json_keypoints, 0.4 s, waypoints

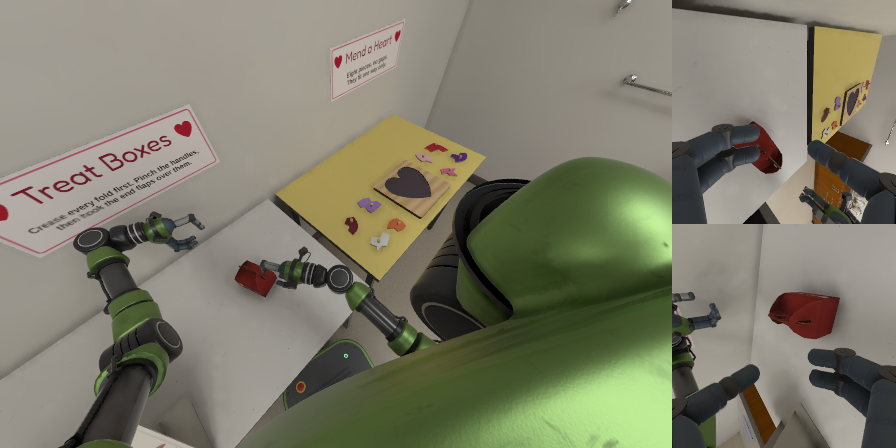R 428 4 978, 53 58 -62, -41 -46 -79, 46, tips 0 -32 129, 12 31 131, -12 31 131. L 674 154 1008, 2 -67 -74, 2 -74 67, 45, tips 0 32 130, 12 -31 131, -12 -31 131. Base. Camera 95 -36 1653, 49 -29 -82, -51 -86 0
{"right": {"points": [364.4, -65.5, 1052.5, 442.1, 19.1, 1004.5, 414.9, -11.1, 952.5], "thumb": [0.0, -32.0, 129.1], "index": [11.5, 30.8, 130.7], "middle": [-11.5, 31.4, 130.5]}, "left": {"points": [671.5, 234.5, 1097.4, 674.7, 129.9, 1030.2, 673.2, 178.5, 986.4], "thumb": [0.0, 31.6, 130.0], "index": [11.5, -31.2, 130.8], "middle": [-11.5, -30.5, 131.3]}, "base": [0.0, 0.0, 0.000]}

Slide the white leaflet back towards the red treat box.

{"right": {"points": [363.9, -65.5, 1097.5, 441.6, 19.2, 1049.6, 414.4, -11.1, 997.5], "thumb": [0.0, -32.0, 129.3], "index": [11.5, 30.7, 130.8], "middle": [-11.5, 30.9, 130.6]}, "left": {"points": [671.1, 234.6, 1142.6, 674.3, 129.9, 1075.5, 672.9, 178.5, 1031.6], "thumb": [0.0, 31.7, 129.9], "index": [11.5, -31.5, 130.8], "middle": [-11.5, -30.4, 131.3]}, "base": [-0.1, 0.1, 0.000]}
